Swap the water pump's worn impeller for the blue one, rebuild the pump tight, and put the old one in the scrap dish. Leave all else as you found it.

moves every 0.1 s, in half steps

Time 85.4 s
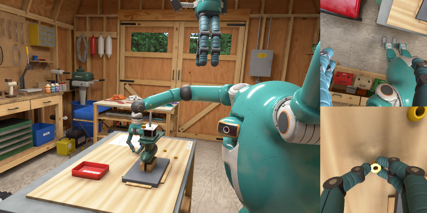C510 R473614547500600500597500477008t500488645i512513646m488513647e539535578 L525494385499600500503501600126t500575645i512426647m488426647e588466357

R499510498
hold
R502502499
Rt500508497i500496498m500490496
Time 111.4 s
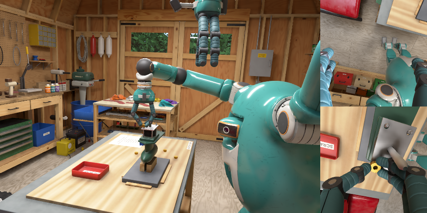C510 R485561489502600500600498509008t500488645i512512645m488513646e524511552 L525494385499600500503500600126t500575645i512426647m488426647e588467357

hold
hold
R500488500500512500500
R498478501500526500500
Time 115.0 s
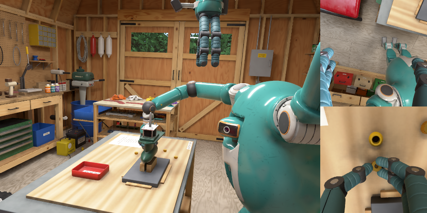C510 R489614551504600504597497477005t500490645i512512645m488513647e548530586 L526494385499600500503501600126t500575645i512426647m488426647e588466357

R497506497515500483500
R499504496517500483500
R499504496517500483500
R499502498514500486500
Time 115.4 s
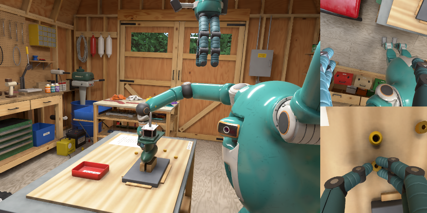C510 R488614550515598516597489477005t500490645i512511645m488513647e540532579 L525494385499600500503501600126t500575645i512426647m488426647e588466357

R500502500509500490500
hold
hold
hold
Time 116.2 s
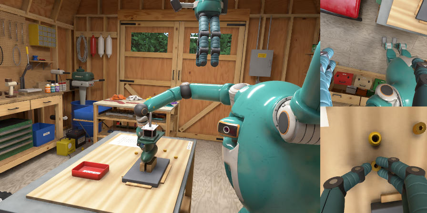C510 R489614551518597519596486476008t500488645i512512645m488514647e538532577 L525494385499600500503500600126t500575645i512426647m488426647e588466357

R500478500t500497500i500505501m500504500
R499452498t500490500i500509501m500508500
R500422494t500482500i500517501m500515499e507456506
R503402490498500501500t500477500i500524501m500521499e509446507
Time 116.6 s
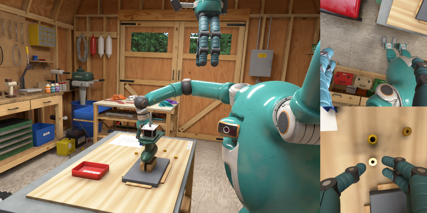C510 R489601550518597518596487476033t500475646i512525646m488525647e539527578 L525494385499600500503501600126t500575645i512426647m488426647e588466357

R504390483495500504500t500478500i500522501m500520500
R503384475494500507500i500513500
R503386464492500507500i500506500m500507500
R504390455492500507500
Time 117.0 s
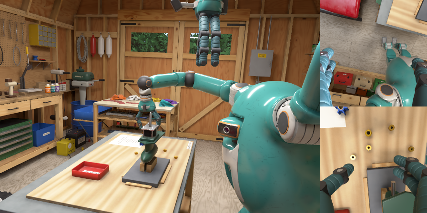C510 R489576543513598513597491477067t500457645i512542647m488542647e542516580 L526494385499600500503500600126t500575645i512426647m488426647e588467357

R504396445492500507500
R504404432490500508500
R504416417490500508500
R507428405490500508500e478466466
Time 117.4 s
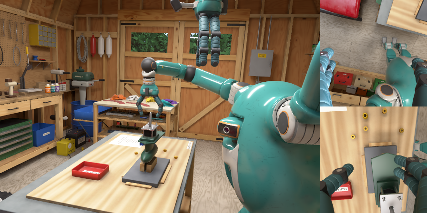C510 R490557527506600507597496477068t500457645i512542647m488542647e541508576 L526494385499600499503501600126t500575645i512426647m488426647e588467357

R507452395490500508500e472472459
R506474388492500507500
R505510391494502507500
R503538402495502504500
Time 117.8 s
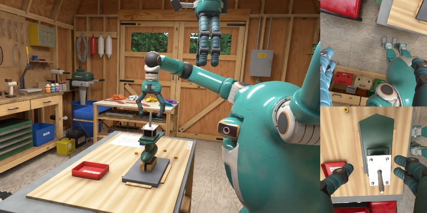C510 R492554504500600502597500477068t500457645i512542647m488542647e534504566 L525494385499600499503501600126t500575645i512426647m488426647e588467357

R502560433496500501500
R501566463
R501556485
R500538496
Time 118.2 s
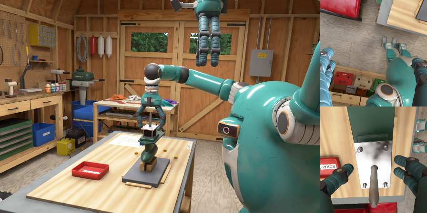C510 R492566496500600501597500477068t500457645i512542647m488542647e529510561 L525494385499600500503501600126t500575645i512426647m488426647e588467357

R499520503
hold
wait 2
R500502500t500505500i500495500m500495500
R498504501498498501500
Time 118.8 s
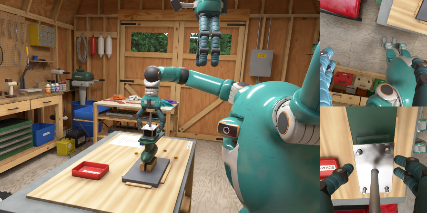C510 R492568497500600500597500477067t500458645i512541647m488542647e529511562 L525494385499600500503500600126t500575645i512426647m488426647e588467357

Rt500505500i500495500m500495500
Rt500505500i500495500m500495500
R500500500500502500500t500505500i500495500m500495500
Rt500505500i500495500m500495500
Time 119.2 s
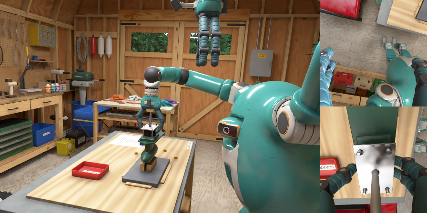C510 R492568497500600500597500477054t500464646i512535647m488535647e529511562 L525494385499600500503500600126t500575645i512426647m488426647e588467357

Rt500505500i500495500m500495500
Rt500505500i500500499m500500499
Rt500509498i500492498m500493498
Rt500525492i500479495m500479495
R500500500500498500500t500539483i500467490m500467490
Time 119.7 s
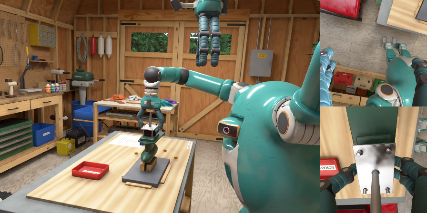C510 R492568497500600500597500477047t500469645i512533646m488533646e529511562 L525494385499600500503500600126t500575645i512426647m488426647e588467357

Rt500541480i500466488m500465488
Rt500542480i500465488m500465488
hold
Rt500541480
R499496498
R499482498
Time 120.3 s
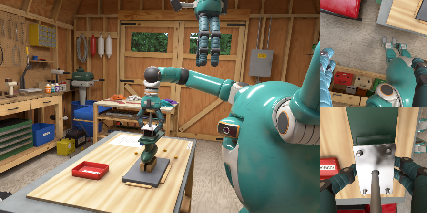C510 R492568497500600500597500478045t500469645i512531646m488532646e529511562 L525494385499600500503501600126t500575645i512426647m488426647e588467357

R499466498
R500454500
R500452500500502500500
R500436500
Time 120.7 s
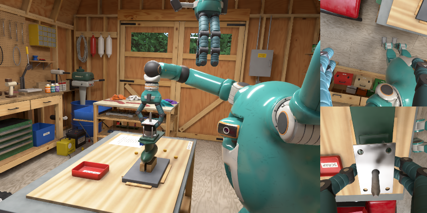C510 R492561497500600500597500477045t500470645i512532647m488533646e530508562 L525493385499600500503501600126t500575645i512426647m488426647e588467357

R502426499
R502426499
R502438499
R500446500
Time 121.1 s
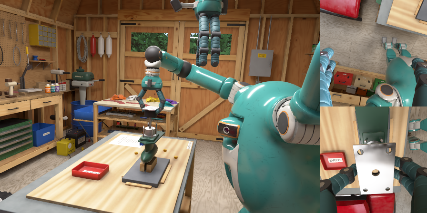C510 R492546497500600500597500477045t500470645i512532647m488533646e531501560 L525494385499600500503500600126t500575645i512426647m488426647e588467357

R501456502e505476492
R500474500e507482495
R500490500
hold
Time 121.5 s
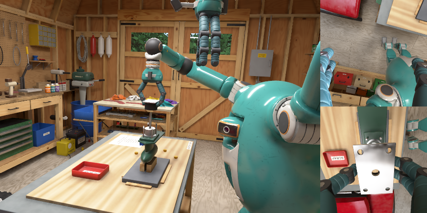C510 R492540497500600500597500477045t500470645i512532647m488533646e532498558 L526493385499600500503501600126t500575645i512426647m488426647e588466357

hold
hold
hold
R502480493
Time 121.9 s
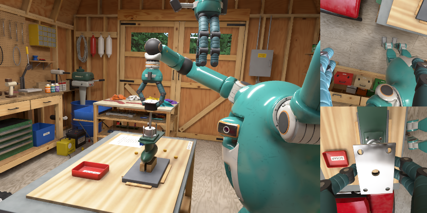C510 R492540497500600500597500477045t500470645i512532647m488533646e532498558 L525494385499600499503501600126t500575645i512426647m488426647e588466357

R504468481
R509490456
R512528431
R513560418
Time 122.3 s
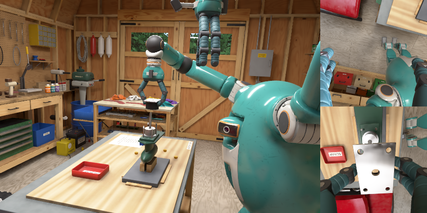C510 R494539488500600500597500477045t500470645i512532647m488533646e529497552 L526494385499600500503501600126t500575645i512426647m488426647e588466357

R515580417
R514590420
R514594424
R513596427
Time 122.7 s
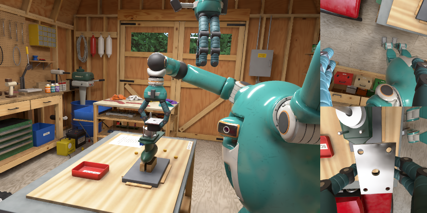C510 R497558470500600500597500477045t500470645i512532647m488533646e522504541 L525494385499600499503501600126t500575645i512426647m488426647e588466357

R511596429
R512600431
R511602434
R510602436
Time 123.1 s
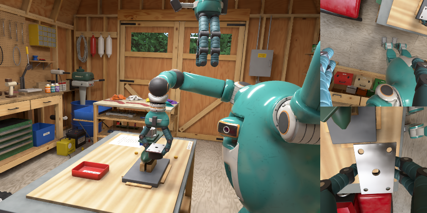C510 R500580455500600500597500477045t500470645i512532647m488533646e517516528 L525494385499600499503501600126t500575645i512426647m488426647e588466357

R509604441
R510602447
R506596455
R504576471
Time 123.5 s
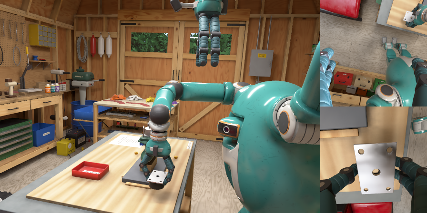C510 R502602444500600500597500477045t500470645i512532647m488533646e516529516 L525494385499600499503501600126t500575645i512426647m488426647e588466357

R502556484
R500536496
R501522497
R500510500
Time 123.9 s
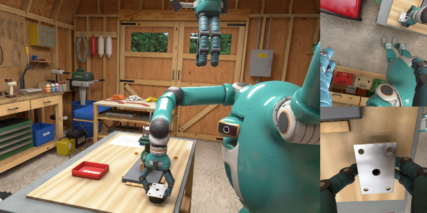C510 R502612441500600500597500477045t500470645i512532647m488533646e517534513 L525494385499600500503501600126t500575645i512426647m488426647e588466357

hold
hold
Rt500522493i500481495m500481496
R501500502500498500500t500501500i500499500m500499500
Rt500499500i500501500m500501500
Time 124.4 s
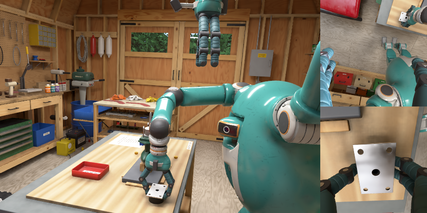C510 R503612441500600499598500478048t500468645i512533647m488534646e517534513 L525494385499600500503500600126t500575645i512426647m488426647e588466357

Rt500498500i500502500m500503500
R500500500501502502500t500498500i500503500m500503500
R500496500t500492500i500507500m500508500
R501478502t500489500i500509500m500508500
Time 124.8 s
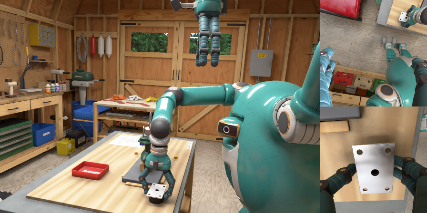C510 R503611441499600500597501477059t500462645i512538647m488539647e517534513 L525494385499600500503501600126t500575645i512426647m488426647e588466357

R498456507t500492500i500507500m500505500
R496432519i500503500
R495414532
R492402546
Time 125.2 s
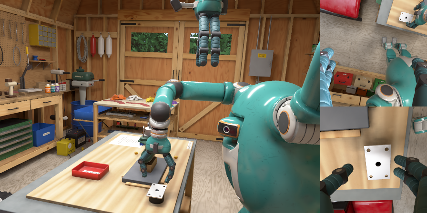C510 R501595447499600500597501477069t500456645i512542647m488542646e516526518 L525494385499600500503500600126t500575645i512426647m488426647e588466357

R493402554
R491404561
R489408566e515442561
R487410573
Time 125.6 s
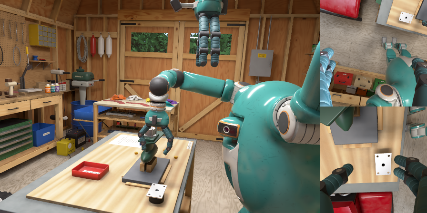C510 R499575460499600499597501477069t500456645i512542647m488542646e518513531 L525494385499600500503500600126t500575645i512426647m488426647e588466357

R487414578
R487422582
R485428585
R483440590
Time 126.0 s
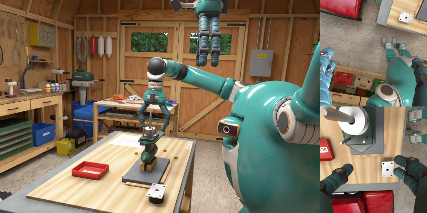C510 R495558478499600499597501477069t500456645i512542647m488542646e524505546 L525494385499600500503500600126t500575645i512426647m488426647e588466357

R483456594
R485492585
R487524567
R491550542
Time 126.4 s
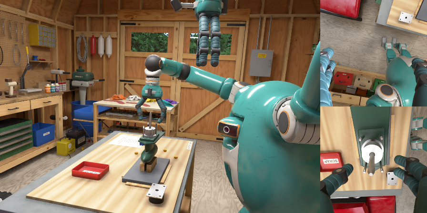C510 R492558495499600499597500477069t500456645i512542647m488542646e529505559 L525494385499600500503500600126t500575645i512426647m488426647e588466357

R493560522
R497552508
R500536500
R499520498
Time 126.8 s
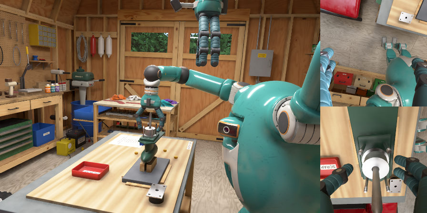C510 R492568497500600500597500477069t500456645i512542647m488542646e529510562 L525494385499600500503500600126t500575645i512426647m488426647e588466357

hold
R500500500
hold
Rt500505500i500496500m500496500
R500502500i500495500m500495500
R502504499t500505500i500495500m500495500
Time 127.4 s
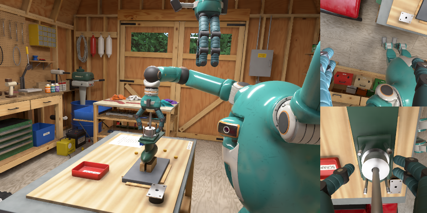C510 R492568497499600500597500477063t500460645i512540647m488540647e529511562 L525494385499600500503500600126t500575645i512426647m488426647e588466357

R502504499502500499500t500505500i500495500m500495500
Rt500505500i500495500m500495500
Rt500505500i500495500m500495500
Rt500505500i500495500m500495500
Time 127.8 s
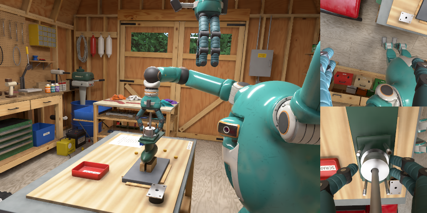C510 R492569497500600501597500477052t500465645i512534647m488534647e529511562 L525494385499600500503501600126t500575645i512426647m488426647e588466357

Rt500505500i500495500m500495500
Rt500505500i500495500m500495500
Rt500504500i500495500m500495500
Rt500504500i500494500m500499500
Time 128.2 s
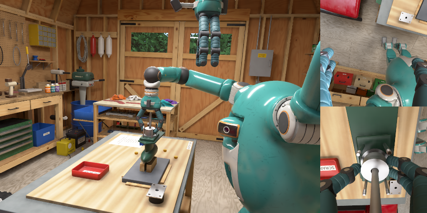C510 R492569497500600501597500477041t500471645i512529647m488530647e529511562 L525494385499600500503501600126t500575645i512426647m488426647e588466357

Rt500504500i500499500m500501500
Rt500511497i500491498m500491498
Rt500526490i500479493m500477493
Rt500529487i500475491m500474491
Rt500530487i500475491m500474491
Rt500530487i500475491m500473491
Rt500531486i500474491
R499488498m500472490
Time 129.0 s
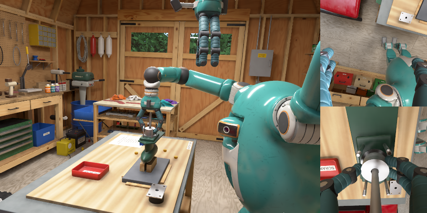C510 R492569497500600501597500477036t500474645i512526646m488528646e529511562 L525494385499600500503501600126t500575645i512426647m488426647e588466357

R499474498t500532485i500473490m500471490
R499460498t500535482i500471488m500469488
R499450498t500539479i500468486m500466486
R499442498i500467486m500465486
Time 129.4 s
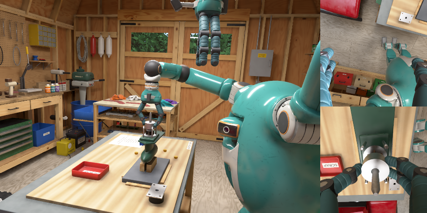C510 R492560497499600500597501477035t500475644i512526646m488528646e530508561 L526493385499600500503500600126t500575645i512426647m488426647e588466357

R502440499
R500436500
R500432500
R501440497
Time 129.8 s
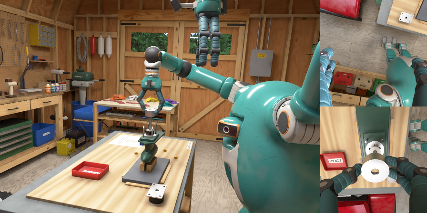C510 R492546497500600500597500477035t500475644i512526646m488528646e531502560 L525494385499600500503501600126t500575645i512426647m488426647e588466357

R502454499
R501474502e505482496
R500490500
hold
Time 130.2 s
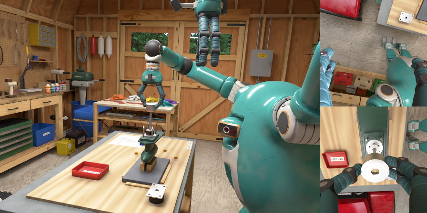C510 R492542497500600500597500477035t500475644i512526646m488528646e531498558 L525494385499600499503501600126t500575645i512426647m488426647e588467357

hold
R498486488
R494480472
R486504447
